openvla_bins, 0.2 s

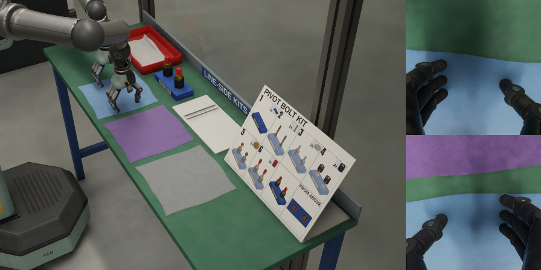R -299 -127 2022, 0 77 64, -89 30 -35, 71, tips 0 -45 145, 23 43 147, 0 44 147, -23 44 147. L -385 -235 2150, -1 77 64, 87 -31 38, 72, tips 0 46 145, 23 -43 146, 0 -44 146, -23 -44 147. Base. Camera 1224, 0 -77 -64

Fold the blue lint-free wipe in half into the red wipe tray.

128 128 128 128 128 128 146 128 128 128 128 128 128 128 128 128 128 128 128 128 129 128 128 128 128 146 128 128 128 128 128 128 128 128 128 128 128 128 128 128 128
